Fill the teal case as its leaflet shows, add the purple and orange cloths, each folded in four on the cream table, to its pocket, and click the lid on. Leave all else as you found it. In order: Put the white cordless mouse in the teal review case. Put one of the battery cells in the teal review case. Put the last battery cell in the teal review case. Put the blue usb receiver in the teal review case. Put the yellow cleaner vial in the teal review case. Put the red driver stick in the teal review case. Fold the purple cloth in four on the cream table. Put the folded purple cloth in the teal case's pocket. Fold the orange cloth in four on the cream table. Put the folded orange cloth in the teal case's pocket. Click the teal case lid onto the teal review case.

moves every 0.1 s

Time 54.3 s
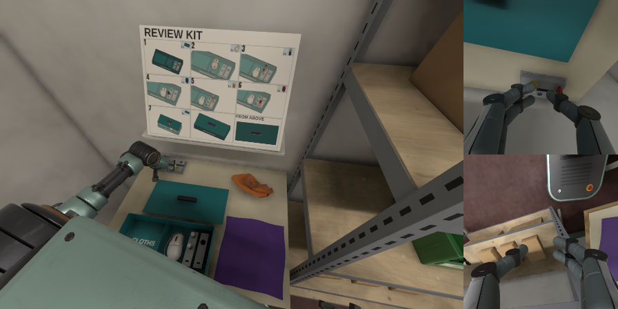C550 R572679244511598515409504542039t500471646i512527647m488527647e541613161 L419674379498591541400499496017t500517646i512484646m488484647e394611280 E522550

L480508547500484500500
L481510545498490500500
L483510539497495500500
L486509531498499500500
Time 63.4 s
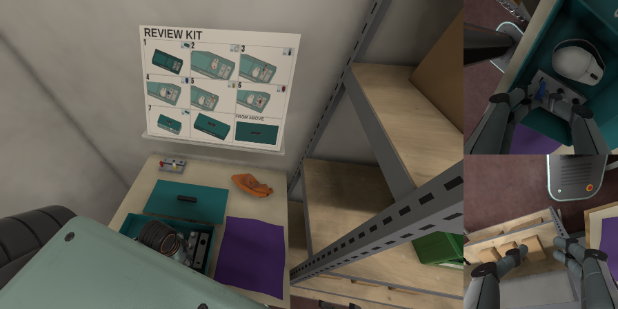C550 R572679245511598515409504542039t500471646i512527647m488527647e541613161 L456683284513599498464506593000t500508645i512491646m488497645e412613215 E522550

hold
hold
L500500500499498502500
L501501500499497503500
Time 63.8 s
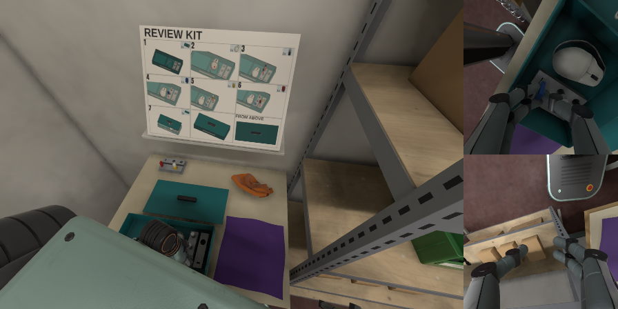C550 R572679245511598515409504542039t500471646i512527647m488527647e541613161 L456683284512599498463506593000t500508645i512491646m488497645e413614215 E522550

L501502500
L501503500500499501500
L501503500
L502502500
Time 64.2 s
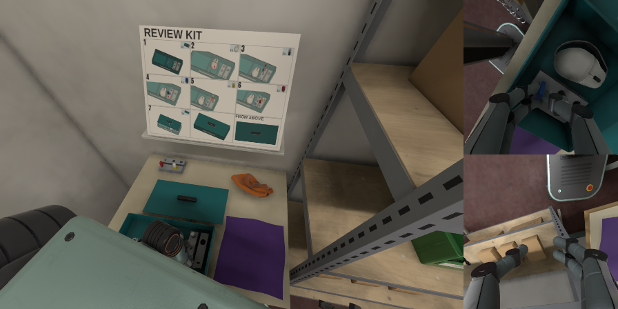C550 R572679245511598515409504542039t500471646i512527647m488527647e540613161 L457684284510599498461506592000t500508645i512491646m488497645e417615214 E522550

L502501500500500499500
L502501500500500497500
L499501500499500494500
L496501501499500490500
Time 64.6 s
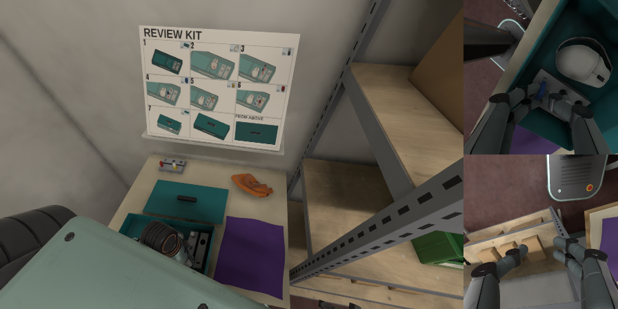C550 R572679245511598515409504542039t500471646i512527647m488527647e540613161 L457685284514599498461507592000t500508645i512491646m488497645e413614216 E522550

L493502501498500487500
L493503501498500487500
L496502501498500491500
L499500500
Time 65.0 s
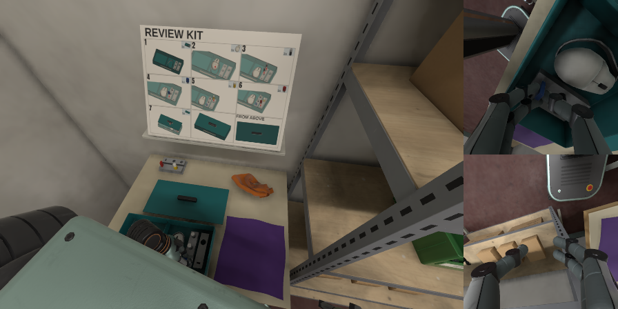C550 R573679244511598515409504542039t500471646i512527647m488527647e541613161 L456686284530595495463516592000t500508645i512491646m488497645e394607225 E522550

hold
hold
hold
hold
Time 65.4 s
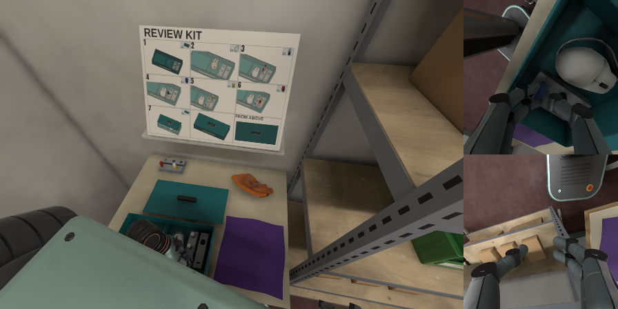C550 R572679245511598515409504542039t500471646i512527647m488527647e540613161 L455685284530595495463516592000t500508645i512491646m488497645e393606226 E522550

Lt500498499i500505498
Lt500499500i500502500
Lt500501500i500499500m500499500
Lt500502500i500498500m500497500
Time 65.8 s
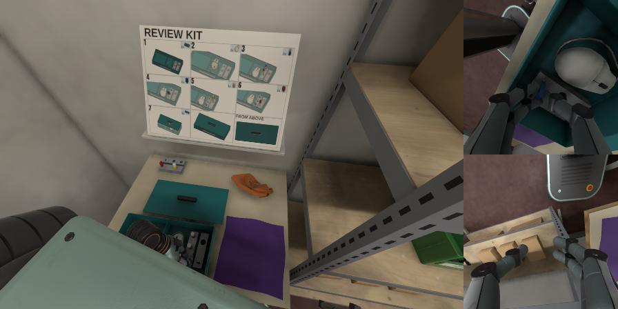C550 R572679245511598515409504542039t500471646i512527647m488527647e541613161 L455685284530595495464516592000t500509645i512490647m488497645e393606226 E522550

Lt500504500i500497499m500496500
Lt500504500i500496499m500495500
Li500497500m500494501
Lt500502500i500499500m500494501
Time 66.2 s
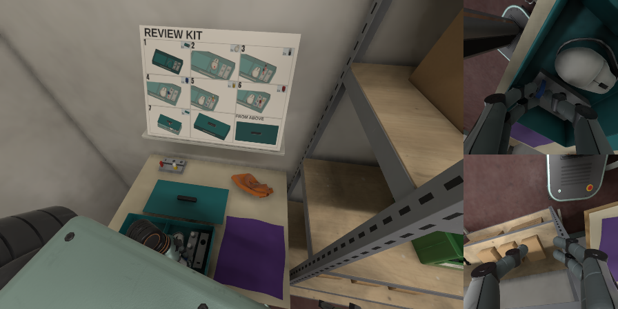C550 R572679245511598515409504542039t500471646i512527647m488527647e541613161 L455685284530595495464516592007t500513645i512486646m488492645e393607226 E522550

Lm500495501
Lt500501500
L500498500i500500501
L500488500
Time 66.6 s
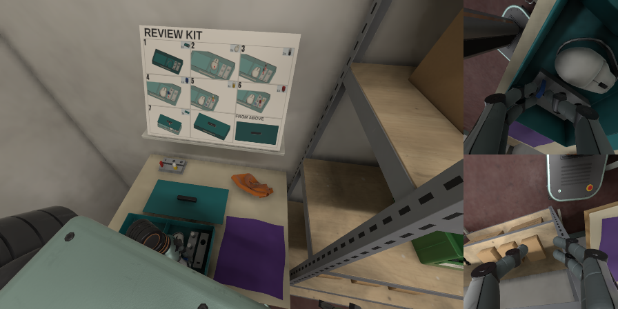C550 R572679245511598515409504542039t500471646i512527647m488527647e541613161 L455685284530595495463516592011t500514645i512486646m488487646e393606226 E522550

L500477503
L496470514501497501500
L491472526501494501500
L488478539502491501500
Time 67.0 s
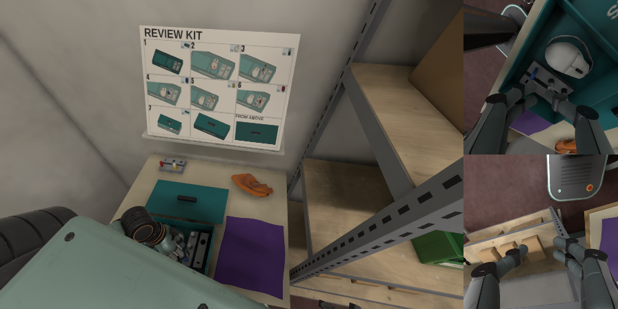C550 R572679245511598515409504542039t500471646i512527647m488527647e541613162 L453674292529596498458515590011t500514645i512486647m488487646e381599239 E522550

L486486547502488501500
L485494551504484501500
L485498551505482500500
L485501550505481500500
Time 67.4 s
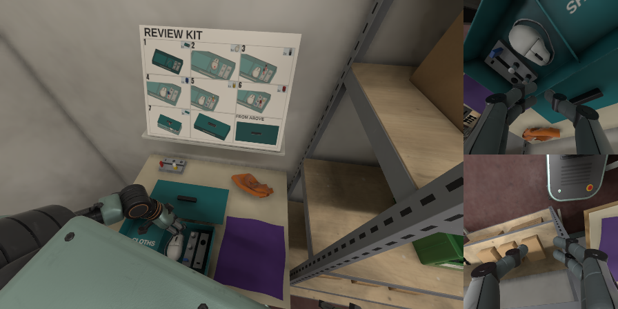C550 R572679244511598515409504542039t500471646i512527647m488527647e541613161 L447671312528596509439510579011t500514645i512486647m488487646e372589260 E522550

L484502549505481500500
L484502550506481500500
L484502550506481500500
L485502550506482500500
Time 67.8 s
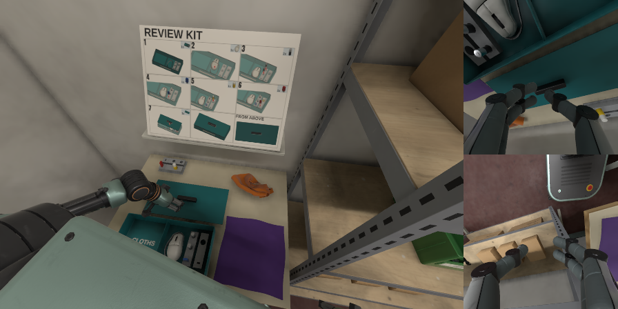C550 R572679244511598515409504542039t500471646i512527647m488527647e541613161 L440672334523594523420505560011t500515645i512486647m488487646e373591266 E522550

L485502549506482500500
L486502550506481500500
L486502549505481500500
L486502549505482501500
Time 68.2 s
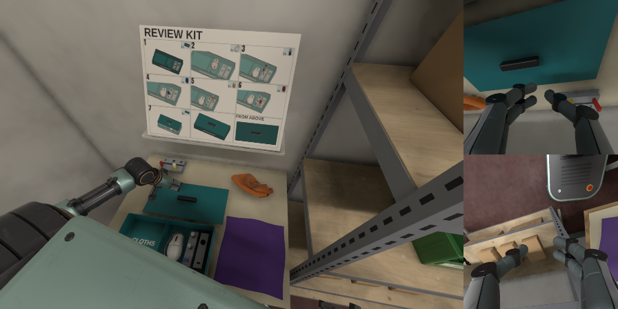C550 R572679244511598515409504542039t500471646i512527647m488527647e541613161 L434674355516592535407502537011t500515645i512486647m488487646e381601269 E522550

L485503549505483501500
L486505548503486501500
L487506545501490501500
L487508545499493501500
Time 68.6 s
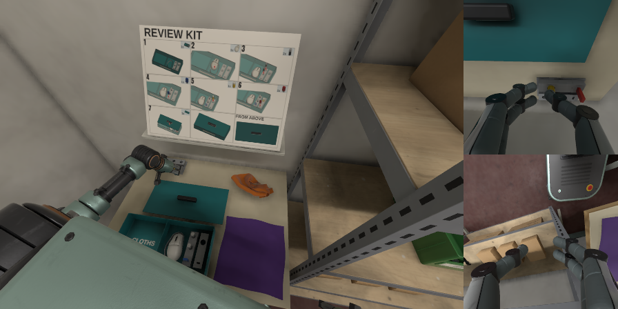C550 R572679244511598515409504542039t500471646i512527647m488527647e541613161 L427676375508591540402500519011t500515645i512486647m488487646e393612277 E522550

L488509541498496501500
L490508533498499501500
L492506525498500501500
L496503512
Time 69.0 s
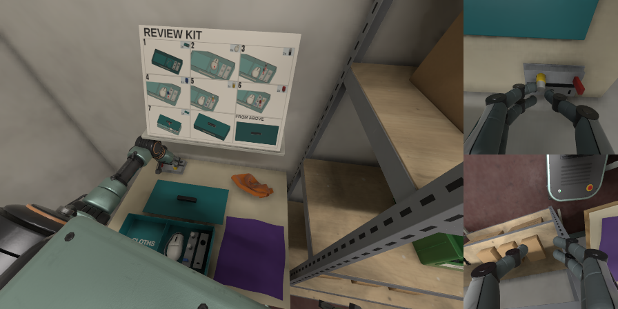C550 R572679244511598515409504542039t500471646i512527647m488527647e541613161 L424680387507593537402500517011t500515645i512486647m488487646e403614288 E522550

hold
hold
L500498499
hold
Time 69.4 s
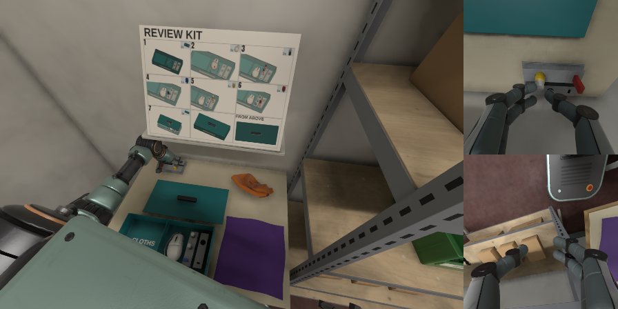C550 R572679244511598515409504542039t500471646i512527647m488527647e541613161 L423680388507593537402500517011t500515645i512486647m488487646e405615290 E522550

hold
L500499499
hold
L500498498
L500498497
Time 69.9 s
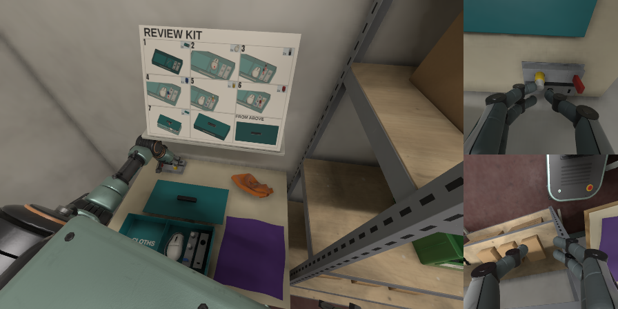C550 R572679244511598515409504542039t500471646i512527647m488527647e541613161 L423680388507593537402500517011t500515645i512486647m488487646e405615289 E522550

hold
hold
hold
L500506499t500509500i500492499m500491500
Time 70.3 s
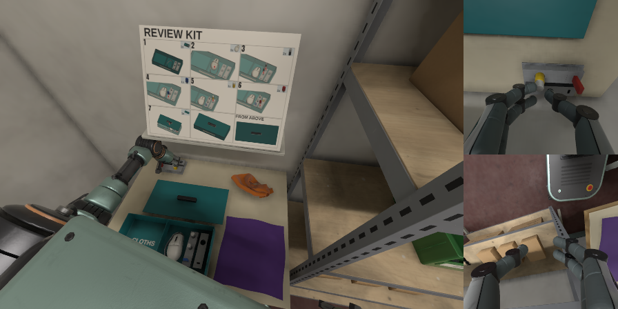C550 R572679244511598515409504542039t500471646i512527647m488527647e541613161 L423680388507593537402500517011t500515645i512486647m488487646e404614289 E522550

L500513498
L501515498i500493500
L501513498
L500507499
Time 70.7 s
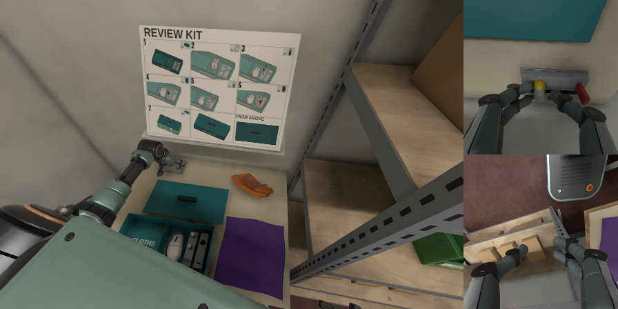C550 R572679244511598515409504542039t500471646i512527647m488527647e541613161 L423686388507593537402500517028t500523645i512478647m488478646e407616289 E522550

hold
hold
hold
Lt500496500i500505500m500504500
hold
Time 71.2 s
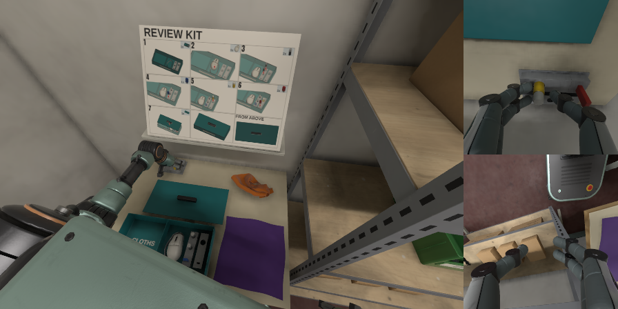C550 R572679244511598515409504542039t500471646i512527647m488527647e541613161 L423686388507593537402500517025t500522645i512480647m488480646e407616289 E522550

Lt500496500i500505500m500504500
Lt500496500i500505500m500504500
Lt500496500i500505500m500504500
Lt500496500i500505500m500504500
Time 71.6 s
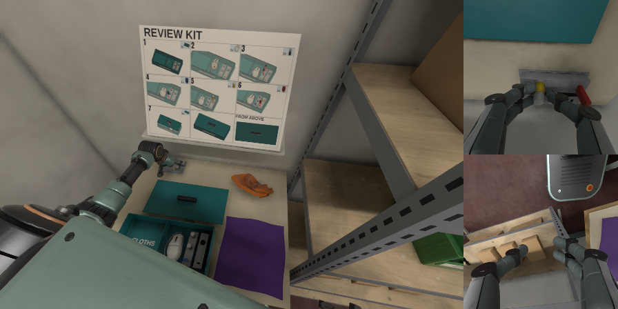C550 R572679244511598515409504542039t500471646i512527647m488527647e541613161 L423686388507593537402500517015t500517645i512486647m488484646e407616289 E522550

Lt500496500i500505500m500504500
Lt500496501i500505500m500504501
Lt500496500i500506499m500504500
Lt500498499i500502499m500501499
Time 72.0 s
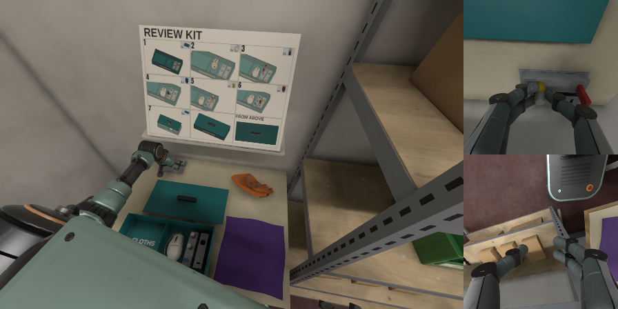C550 R572679244511598515409504542039t500471646i512527647m488527647e541613161 L423686388507593537402500517009t500514646i512490647m488487647e407616289 E522550

Lt500495497i500503498m500503498
hold
L501499499t500494498i500505499m500505499
Li500505499
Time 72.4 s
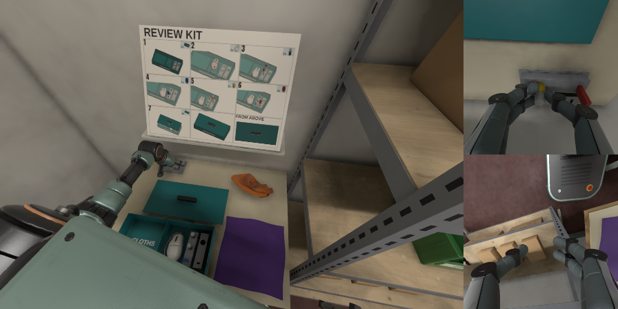C550 R572679244511598515409504542039t500471646i512527647m488527647e541613161 L423686388507593537402500517008t500513645i512490647m488487647e407616289 E522550

hold
hold
L500490499
L500481499501500500500
L501472497505500499500
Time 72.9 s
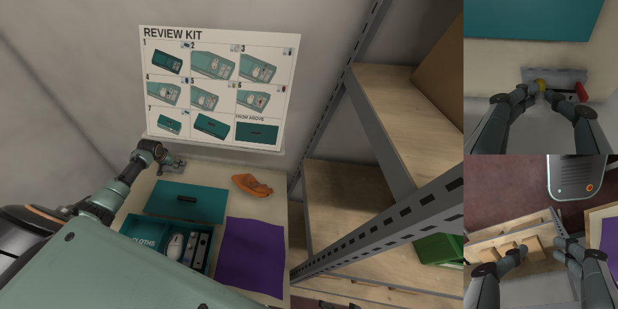C550 R572679244511598515409504542039t500471646i512527647m488527647e541613161 L423683387506593537402500517008t500514645i512490647m488487647e405615288 E522550

L504470491509501499500
L510472477509506500500
L517477464506512502500
L523485455500518505500
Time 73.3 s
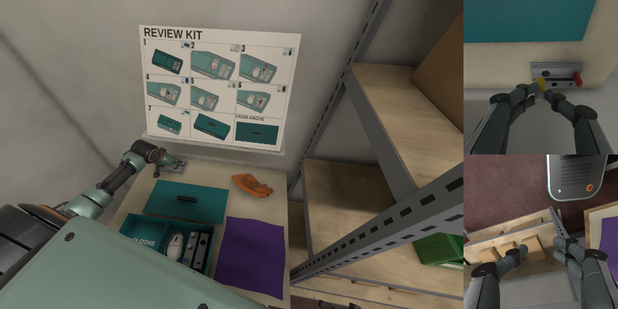C550 R572679244511598515409504542039t500471646i512527647m488527647e541613161 L427672380510588546403497525008t500513645i512490647m488487647e393611279 E522550

L526492452496520507500
L527496450494522508500
L526497450493522508500
L526496450493522508500
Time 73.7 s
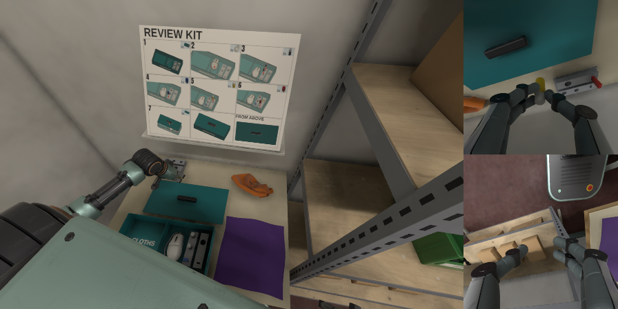C550 R572679244511598515409504542039t500471646i512527647m488527647e541613161 L437670359512592537416490553008t500513645i512491647m488487647e388609271 E522550

L526496450494522506500
L526496450494523504500
L526496450494523503500
L525495452495523503500
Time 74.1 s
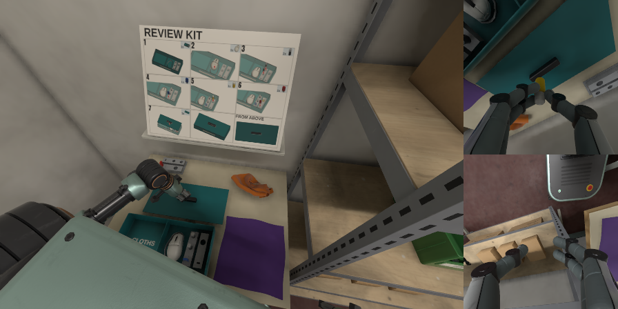C550 R572679244511598515409504542039t500471646i512527647m488527647e541613161 L448668338515596525438490578008t500513645i512491647m488487647e389611262 E522550

L526496451495523503500
L526496451494523503500
L526496451494523503500
L526496451494523503500
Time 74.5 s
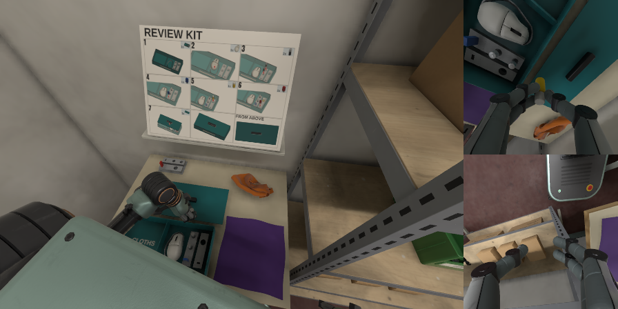C550 R572679244511598515409504542039t500471646i512527647m488527647e541613161 L459667318517598512468494594008t500513645i512491647m488487647e400619248 E522550

L525499453495522503500
L522510461495519503500
L516521471496514502500
L509527483498508501500
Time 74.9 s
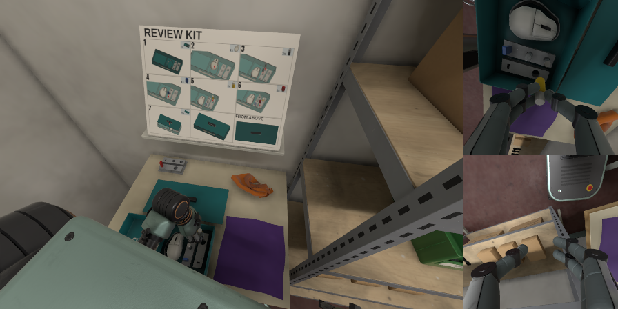C550 R572679245511598515409504542039t500471646i512527647m488527647e540613162 L467671301516599502494499600008t500513645i512491647m488487647e424625230 E522550

L503525494
L500516499500501500500
hold
Li500503499m500505498
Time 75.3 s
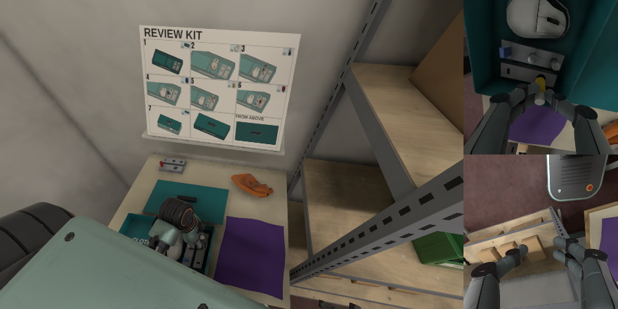C550 R572679245511598515409504542039t500471646i512527647m488527647e541613161 L468678299515599500497500600008t500513645i512491647m488487647e428625226 E522550

hold
hold
hold
L499500501
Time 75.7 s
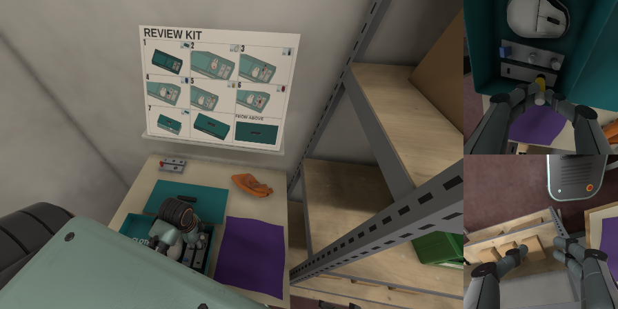C550 R572679245511598515409504542039t500471646i512527647m488527647e540613161 L468678299515599501497500600007t500513645i512491647m488487647e428625226 E522550

L499500502
L500500502
hold
hold
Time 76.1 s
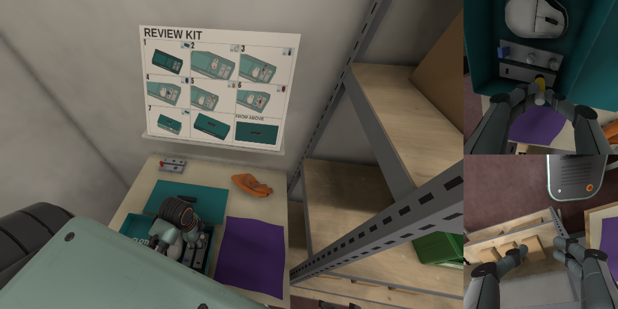C550 R572679245511598515409504542039t500471646i512527647m488527647e540613161 L468678300515599501497500600007t500513645i512491647m488487647e428625227 E522550

L500500500
hold
L499504500500500499500
L498507499501500498500
L498507499
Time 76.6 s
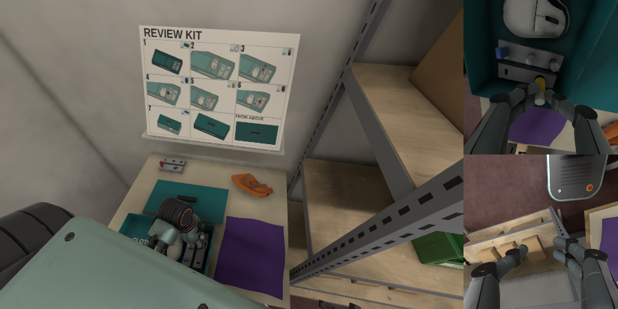C550 R572679245511598515409504542039t500471646i512527647m488527647e540613161 L468679300517599501497500600007t500513645i512491647m488487647e426624227 E522550

L499505499
L500503500
L501502500
L502501500
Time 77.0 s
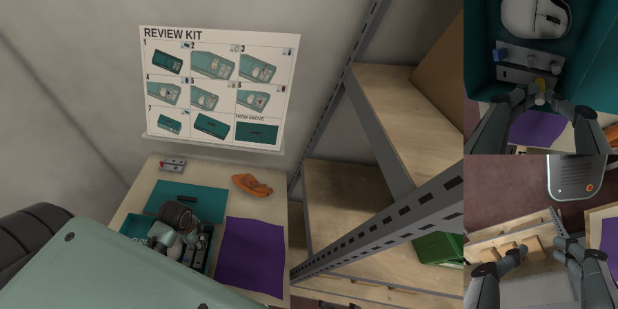C550 R572679245511598515409504542039t500471646i512527647m488527647e540613161 L468681300517599501497499600007t500513645i512491647m488487647e425624226 E522550

L502501500
L501501500500500498500
L500501500501500496500
L497502500501500494500
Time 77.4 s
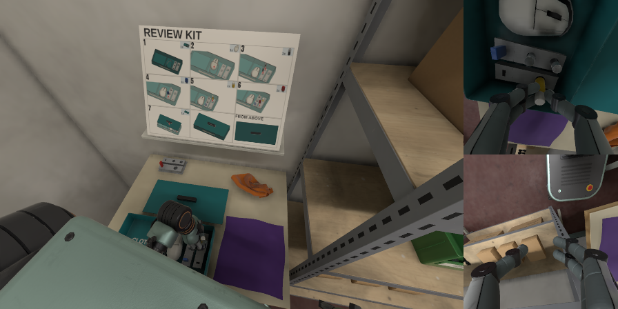C550 R572679245511598515409504542039t500471646i512527647m488527647e540613161 L468682300519598502497499600007t500513645i512491647m488487647e424624226 E522550

L496503500501500491500
L495504500501500491500
L495503500501500492500
L497501499500500495500
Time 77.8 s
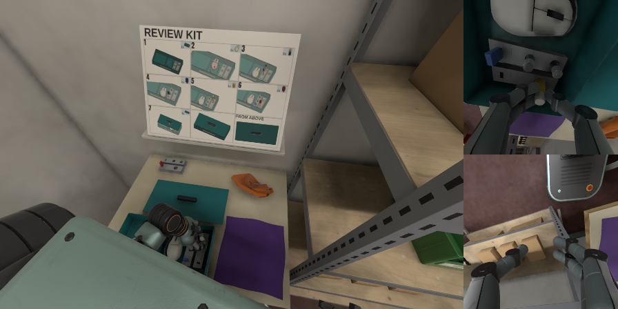C550 R572679245511598515409504542039t500471646i512527647m488527647e541613161 L467683300529596503497498600007t500513645i512491647m488487647e410620229 E522550

hold
hold
hold
L500500500
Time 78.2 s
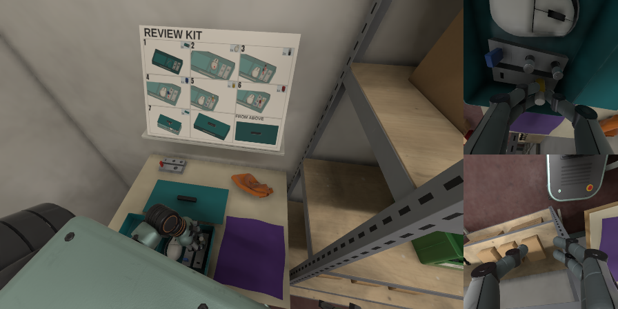C550 R572679245511598515409504542039t500471646i512527647m488527647e540613161 L466683299532595503497498600007t500513645i512491647m488487647e408619230 E522550

L500501500
L500505500
L500509500
L500507500
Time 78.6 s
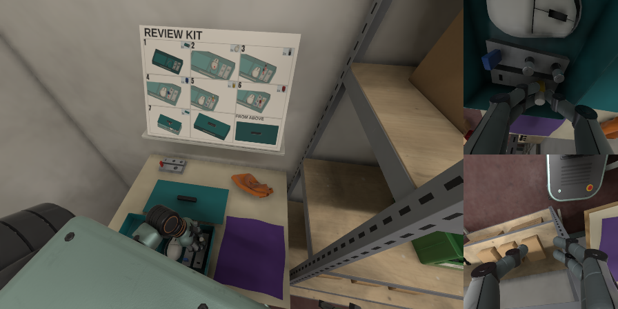C550 R572679245511598515409504542039t500471646i512527647m488527647e541613161 L467685299533595503497498600007t500513645i512491647m488487647e409619229 E522550

L500503500
hold
hold
Lt500496498i500502499m500504498
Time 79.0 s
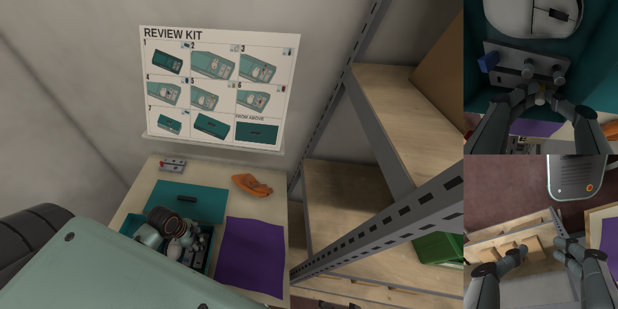C550 R572679245511598515409504542039t500471646i512527647m488527647e541613161 L466686299532595503497498600007t500513645i512491647m488488647e409619229 E522550

Lt500499500i500501500m500501500
Lt500501500i500499500m500499500
Lt500502500i500498500m500498500
Lt500503500i500496500m500497500
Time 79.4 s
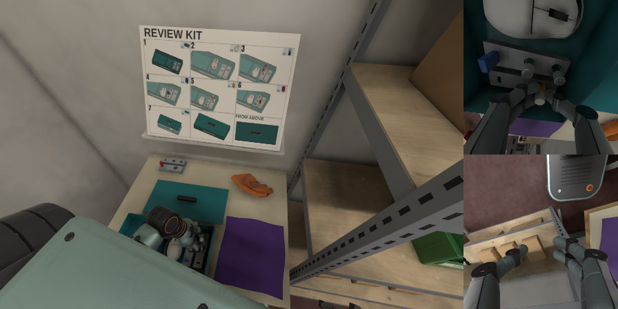C550 R572679245511598515409504542039t500471646i512527647m488527647e541613161 L466686300532595503497498600010t500515646i512490647m488486647e409619229 E522550

Lt500504500i500495500m500496500
Lt500505500i500491500m500495500
Li500493500
hold
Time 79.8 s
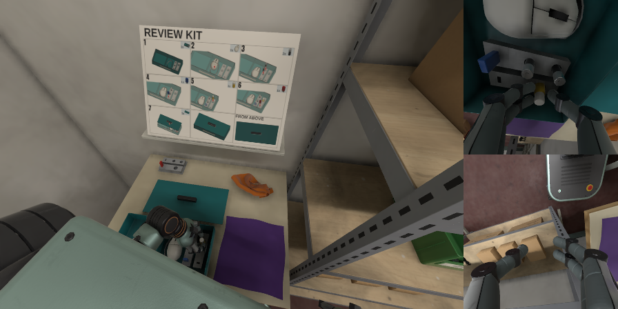C550 R572679245511598515409504542039t500471646i512527647m488527647e541613161 L466686299532595503497498600021t500520646i512482647m488481647e409619229 E522550

hold
hold
hold
L500497500
L500487500
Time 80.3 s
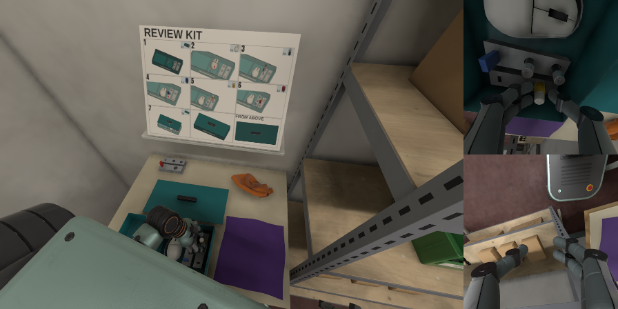C550 R572679245511598515409504542039t500471646i512527647m488527647e541613161 L466685299532595503497498600023t500521646i512480647m488481647e409619229 E522550

L499476502
L493470511500496501500
L485470522500491502500
L478477534500484501500
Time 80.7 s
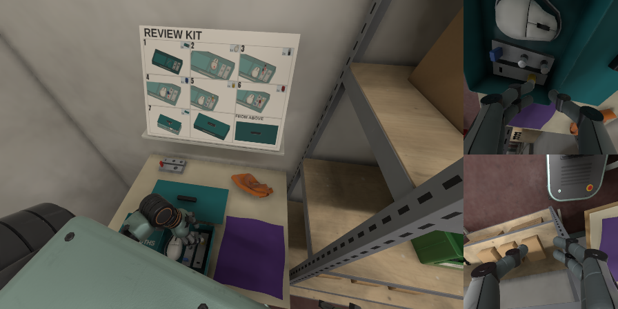C550 R572679245511598515409504542039t500471646i512527647m488527647e540613162 L462674306530595506488498599023t500521646i512480647m488480647e399616237 E522550

L473485542500479500500
L470494545501474499500
L470498544503471498500
L471500544504468497500
